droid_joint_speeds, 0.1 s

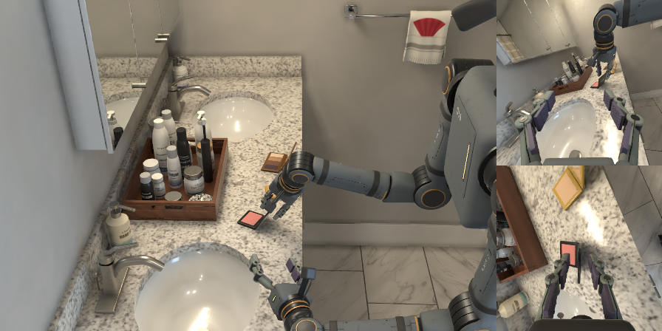R joints 3 3 102 -20 -84 119, 519 -317 64, 35 -38 -86, -77 40 -49, 34. L joints 1 -2 82 93 -70 -122, 504 -12 142, 35 -94 4, -85 -34 -41, 85. Torso joints 890. Camera 447 1048 1106, 8 -83 -55, -100 -7 -4

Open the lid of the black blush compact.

[0.00, -0.16, 0.44, -0.13, -0.39, -0.21, 0.68, -0.18, 0.36, 0.50, 0.23, 0.03, 0.34, 0.01, 0.000]
